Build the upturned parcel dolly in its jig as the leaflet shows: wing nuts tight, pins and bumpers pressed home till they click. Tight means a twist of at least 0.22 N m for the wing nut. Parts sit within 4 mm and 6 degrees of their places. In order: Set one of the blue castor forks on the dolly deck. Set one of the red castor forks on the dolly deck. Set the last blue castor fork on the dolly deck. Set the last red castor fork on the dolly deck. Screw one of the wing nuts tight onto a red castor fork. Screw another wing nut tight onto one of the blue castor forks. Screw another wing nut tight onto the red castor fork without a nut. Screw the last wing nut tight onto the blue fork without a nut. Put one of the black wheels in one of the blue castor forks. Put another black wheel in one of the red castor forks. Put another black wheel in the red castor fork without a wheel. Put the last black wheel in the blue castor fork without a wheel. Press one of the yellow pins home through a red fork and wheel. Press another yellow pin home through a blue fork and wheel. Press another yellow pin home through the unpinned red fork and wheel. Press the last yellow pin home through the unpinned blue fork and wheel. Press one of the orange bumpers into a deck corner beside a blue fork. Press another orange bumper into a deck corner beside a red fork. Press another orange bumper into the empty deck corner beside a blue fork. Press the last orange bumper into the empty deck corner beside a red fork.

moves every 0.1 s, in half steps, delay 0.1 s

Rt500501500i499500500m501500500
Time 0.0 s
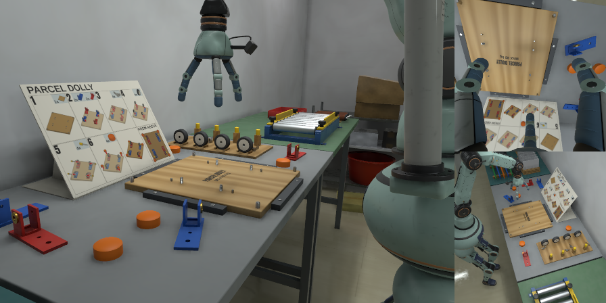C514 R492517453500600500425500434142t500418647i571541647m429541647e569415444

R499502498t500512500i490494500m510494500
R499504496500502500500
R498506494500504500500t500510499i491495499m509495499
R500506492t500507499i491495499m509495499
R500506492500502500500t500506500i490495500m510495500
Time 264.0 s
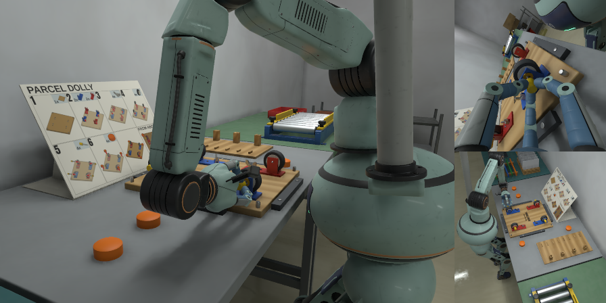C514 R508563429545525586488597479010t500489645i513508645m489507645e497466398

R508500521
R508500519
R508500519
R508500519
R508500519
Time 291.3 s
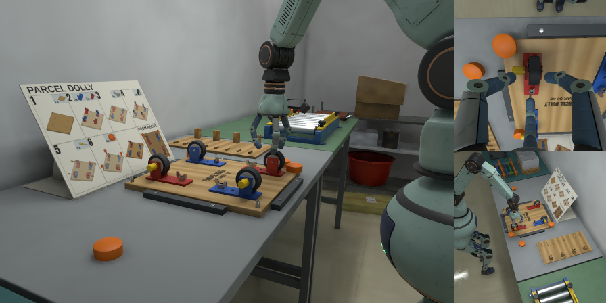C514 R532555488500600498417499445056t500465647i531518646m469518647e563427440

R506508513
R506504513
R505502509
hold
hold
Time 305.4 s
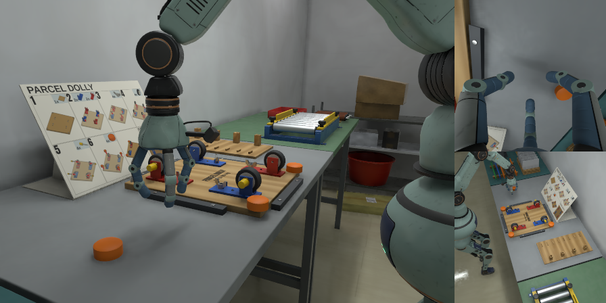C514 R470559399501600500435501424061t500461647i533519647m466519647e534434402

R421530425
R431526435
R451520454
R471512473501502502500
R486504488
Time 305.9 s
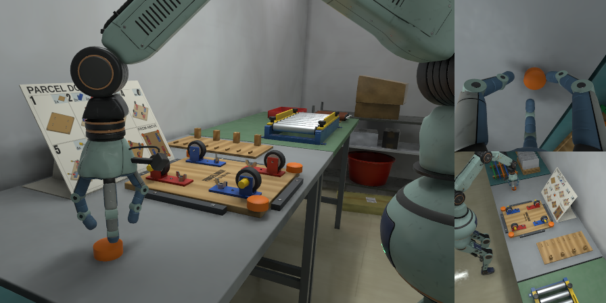C514 R452565382501600500435501424061t500461647i533519647m466519647e521450392

hold
hold
hold
hold
R500506500
R499512498
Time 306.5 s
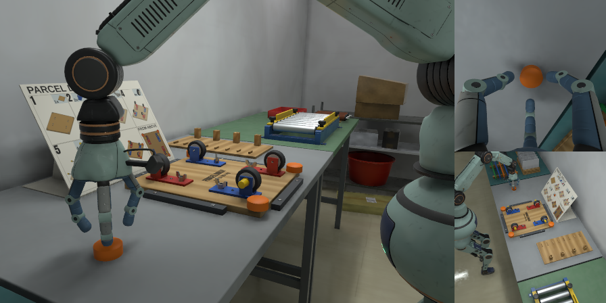C514 R451566381500600501435501424061t500461647i533519647m466519647e520451391

R499522498498498501500
R499526498t500505500i495497500m505497500
R500526500
R500522500t500505500i495497500m505497500
R500516500t500505500i495497500m505497500
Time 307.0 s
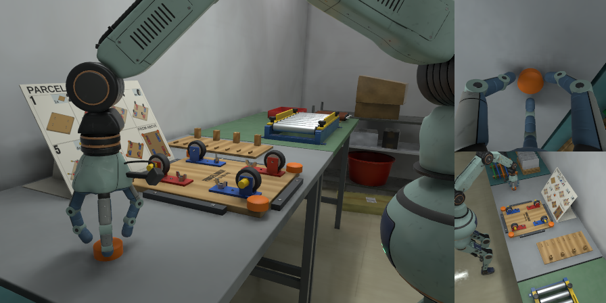C514 R451571381500600500436500424054t500465647i530518647m470518647e518455391

R502510499t500505500i495497500m505497500
Rt500505500i495497500m505497500
Rt500501500i498498499m502499499
Rt500516494i479488490m521488490
Rt500530485i463478475m537479475
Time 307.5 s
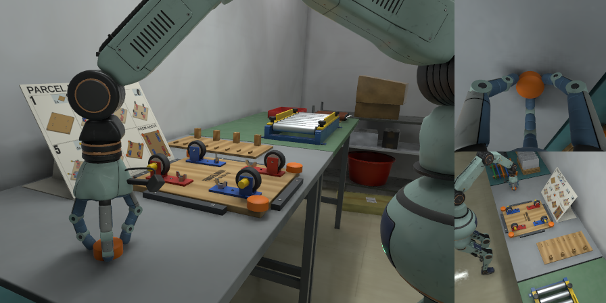C514 R451573381500600500436500424045t500469647i526515647m473515647e518456391

Rt500539476i455474461m545474461
Ri456475462m544474462
R499500502m543474464
R498496513500506500500t500536478
R496492530500514500500
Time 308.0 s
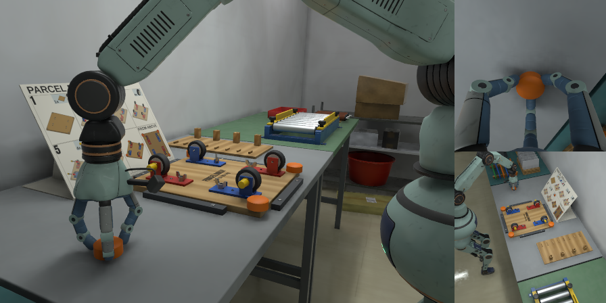C514 R451574381500600500436500424040t500472645i525514646m477515645e518456391

R492484557500526500500
R487476583500538500500
R483468605500550500500
R481464618500556500500
R482466620500558500500
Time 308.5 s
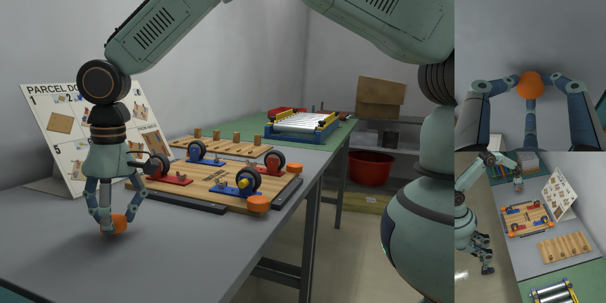C514 R448568399500600500416500445040t500472645i525514646m476515645e518454400

R482466622500558500500
R482466622500558500500
R483464624500558500500
R482464622502558499500
R481466618502556499500
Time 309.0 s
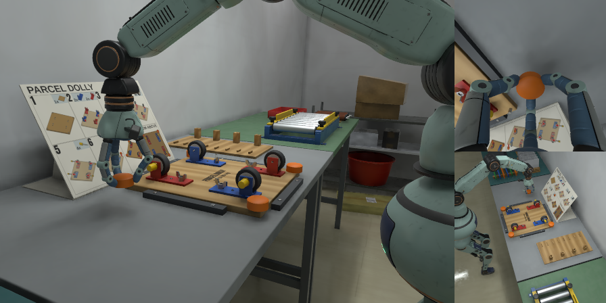C514 R443559432500600499400500497040t500472645i525514646m476515645e519458416

R484470607500550500500
R488474591500544500500
R490482565502532499500i455475462m542472464
R493490540502518499500
R496494520
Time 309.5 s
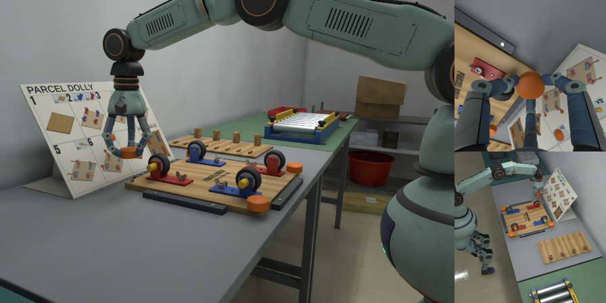C514 R439551458500600499409500540040t500472645i524514646m476515645e518470428

R497498505500502500500
R499500498
hold
hold
R500512500501500502500
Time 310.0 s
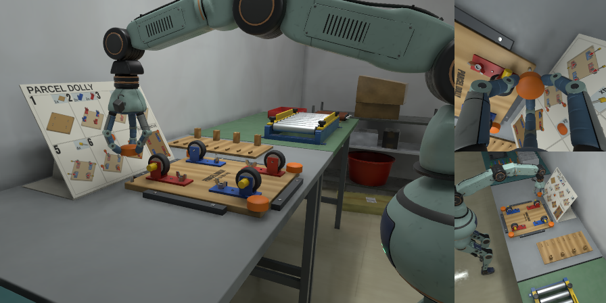C514 R439551461500600500410500544040t500472645i524515646m476514645e518472430

R502528499
R502548499500502500500
R502562499
R502560501
R501546502
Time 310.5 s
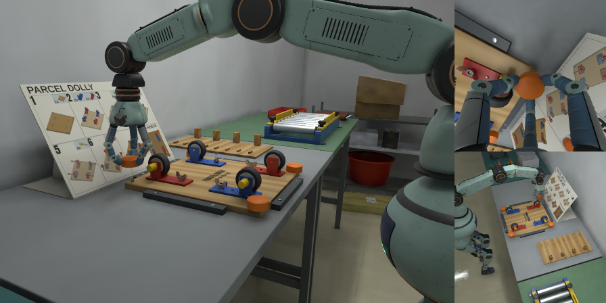C514 R439560461500600500410500545040t500472645i524515646m476514645e517475430

R500532500
R500520500
R500514500
R500508500
R500504500
